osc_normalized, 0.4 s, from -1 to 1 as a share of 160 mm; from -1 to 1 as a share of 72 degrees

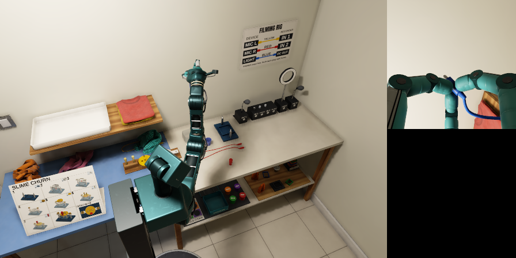R 369 530 1499, 26 95 -18, -30 -9 -95, 8, tips 0 -7 135, 13 7 136, -13 7 137. Base. Camera -61 -591 2196, 26 69 -68, 93 -37 -2

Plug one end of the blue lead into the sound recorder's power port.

[0.000, 0.000, 0.000, 0.000, 0.000, 0.000, 1.00, 0.000, 0.000, 0.000, 0.000, 0.000, -0.006, 0.000, 0.000, -0.007, 0.717, 0.000, 0.000]
